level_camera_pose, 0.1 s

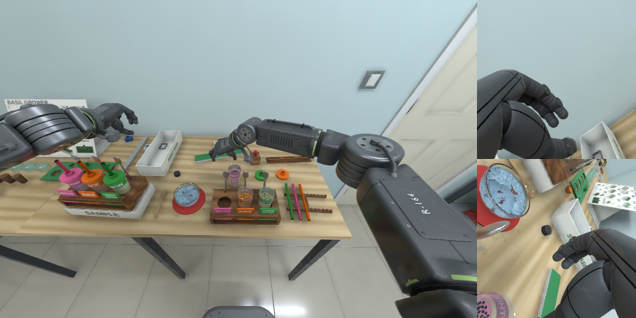R -57 440 474, 0 93 37, -100 0 1, 72, tips 13 -3 104, 20 81 105, 5 82 106, -8 34 55, -18 33 50. L -318 254 412, 1 86 52, 1 52 -86, 20, tips 12 -23 105, 20 -56 105, 5 -56 105, -8 -34 56, -18 -33 50. Base. Head 0 43. Camera 600, 0 68 73, 100 0 0
R486610368500593537400500501072t500500500i500500500m500500500r500500500l500500500 L420563353501586552501552414020t500500500i500500500m500500500r500500500l500500500 B500500500 E500500

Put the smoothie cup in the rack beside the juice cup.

R486612369500593537400500500072i500499500m500499500 L420563353501586552501552414021l501501499
